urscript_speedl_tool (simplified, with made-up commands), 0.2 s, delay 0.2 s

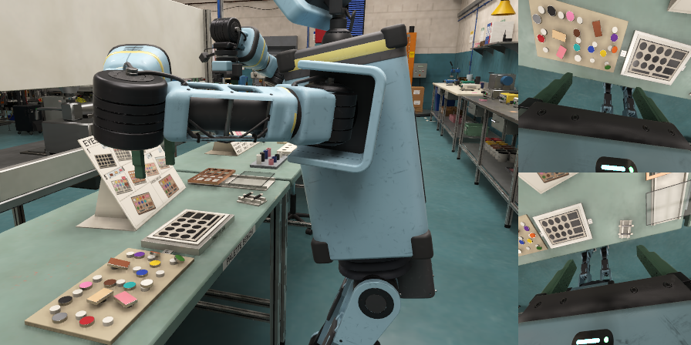R -98 110 1243, 0 100 0, 31 0 95, 110. L -228 216 855, 0 100 0, 31 0 95, 110. Base. Camera 467, 0 26 97, 100 0 0

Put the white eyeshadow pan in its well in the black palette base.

right: speedl(in_tool([0.000, 0.000, 0.000, 0.00, 0.00, 0.00]), a=5)
right: rq_move(0)
left: speedl(in_tool([-0.030, -0.151, 0.213, 0.00, 0.00, 0.00]), a=5)
left: rq_move(149)
set_base([0.000, 0.000, 0.00])
